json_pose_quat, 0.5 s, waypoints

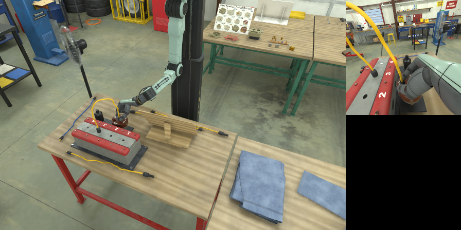R 574 -189 155, 62 -21 -75, -31 -95 1, 3, tips 20 41 148, 23 71 150, 8 54 76, -13 52 68. Base. Camera 1439 591 1186, -67 -31 -67, -41 91 -2
{"arm": {"position": [0.574, -0.189, 0.155], "rotation": [0.059, 0.925, -0.145, 0.346], "gripper": 0.003, "thumb": [0.020, 0.041, 0.148], "index": [0.023, 0.071, 0.150], "middle": [0.008, 0.054, 0.076], "ring": [-0.013, 0.052, 0.068]}, "base": [0.000, 0.000, 0.000]}

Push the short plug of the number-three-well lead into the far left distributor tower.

{"arm": {"position": [0.569, -0.188, 0.163], "gripper": 0.005, "thumb": [0.020, 0.039, 0.148], "index": [0.022, 0.074, 0.150]}}
